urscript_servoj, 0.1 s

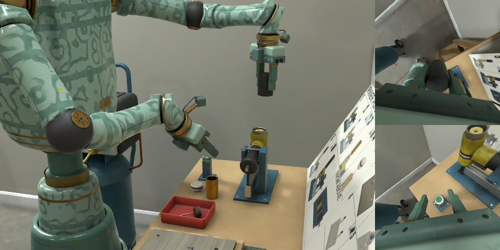R joints 40 17 -78 97 36 -54 -143, 399 90 885, 38 59 -71, 85 -53 1, 50. L joints 71 43 -67 79 111 -116 116, 532 307 1027, -1 0 -100, 71 -70 -1, 46. Torso joints 428. Base. Camera 701 -1023 1337, -29 91 -31, 96 29 -3
servoj([0.6895, 0.2973, -1.3691, 1.6850, 0.6369, -0.9436, -2.4892]) # right
rq_move(139) # right
servoj([1.2418, 0.7485, -1.1687, 1.3716, 1.9457, -2.0209, 2.0225]) # left
rq_move(148) # left
set_torso([0.428])
set_base([0.000, 0.000, 0.0000])

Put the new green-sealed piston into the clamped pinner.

servoj([0.6795, 0.2915, -1.3775, 1.6526, 0.6144, -0.9063, -2.5005]) # right
rq_move(171) # left
set_base([0.000, 0.000, -0.0003])
